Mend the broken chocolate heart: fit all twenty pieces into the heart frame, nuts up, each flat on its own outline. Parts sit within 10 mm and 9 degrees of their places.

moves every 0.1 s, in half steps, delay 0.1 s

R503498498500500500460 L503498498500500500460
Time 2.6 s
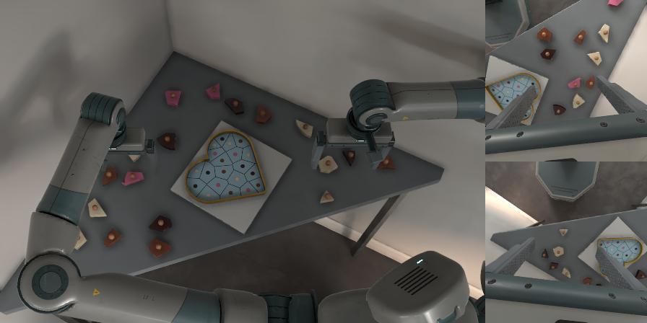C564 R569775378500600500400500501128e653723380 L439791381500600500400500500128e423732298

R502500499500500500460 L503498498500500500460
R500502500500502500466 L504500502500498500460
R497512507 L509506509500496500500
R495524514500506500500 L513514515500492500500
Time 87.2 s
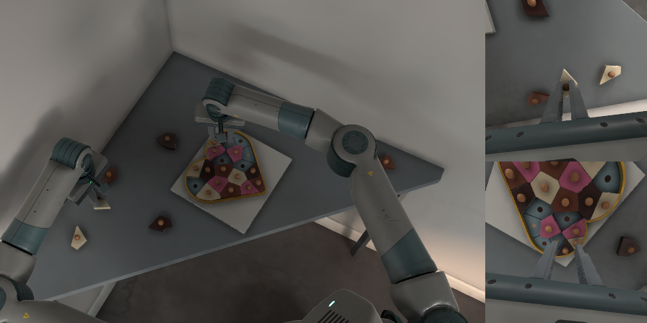C564 R498832427501599511401500511052e573765381 L415831379500600500448500415013e388771297

R649498481497502500500 L626480548500512500500e543486590
R660498479497504500500 L635486551500514500500e551494599
R664498478 L639494553500514500500e558494601
R664498478 L639496553500514500500
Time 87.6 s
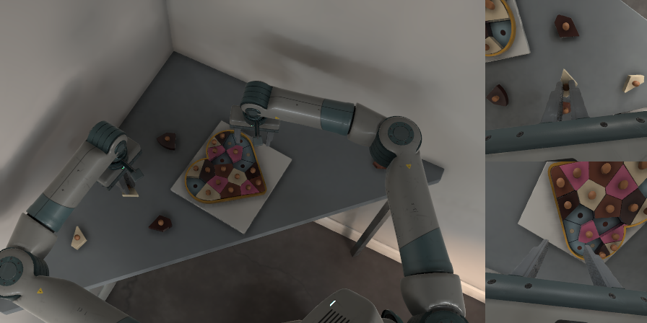C564 R523832424501599511401500512074e598764386 L436829387500600500442500419013e394768311

R667498478499502498500 L639496553502514499500
R667498478499504498500 L642496553502514499500
R667498478 L642498553502514499500
R665498480 L642498553500514500500e592498597
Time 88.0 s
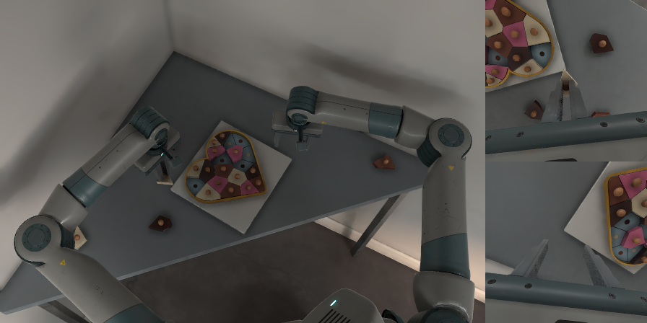C564 R550831421501599511401500514074e626764385 L459828397500600500435500424013e406767327

R665500480497502500500 L640500554500514500500e598494592
R665500480497504500500 L640498554502514499500
R665500480 L639500553503514500500
R664496481 L639496553503514500500
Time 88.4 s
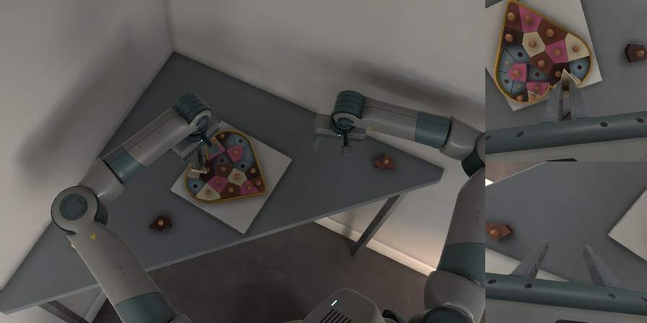C564 R578832417501599511401500515074e652765376 L483829406500600499429499429013e422766343

R658498480500502500500e620506423 L635498551503514500500
R648502480500504500500e609506422 L626502548502512499500
R626506483e586502431 L608504540502510499500
R601510486e563508444 L586508534502508499500e586506537
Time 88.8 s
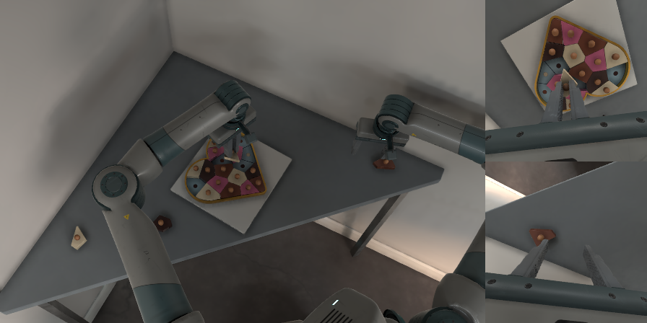C564 R604832414501599511401499517074e673766363 L506829415500600500424499435013e441766356

R569508490 L558506522502506499500
R541504492 L534504513
R518502494 L515502504
L506500501
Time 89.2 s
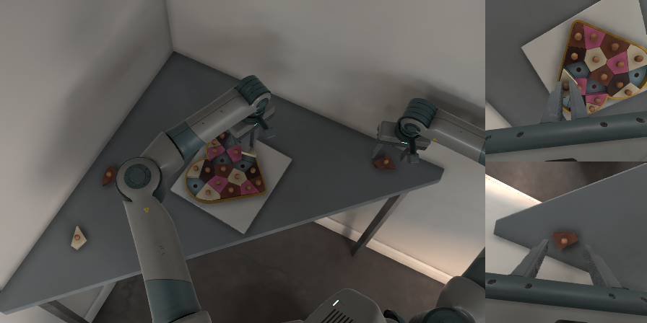C564 R616834413501599510402499517074e683767355 L516830419500600500422500437013e453767361

R500498497
hold
hold
hold
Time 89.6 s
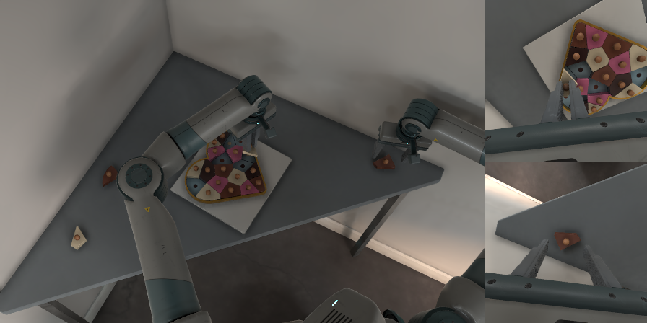C564 R617834413501599510402499518074e684767354 L517830419500600500422500437013e454767361

hold
L498498497
R494496499 L495498496
R493496497 L494498495
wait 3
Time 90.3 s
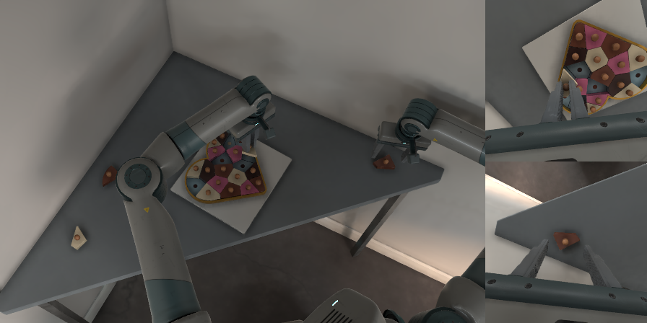C564 R616834413501599510402500518074e683767354 L516830419500600500422500437013e453767361

R499500498500500500460 L499502498
R500512500500500500460 L499512498
R501526502502500499468 L499526498
R501536502 L499534498
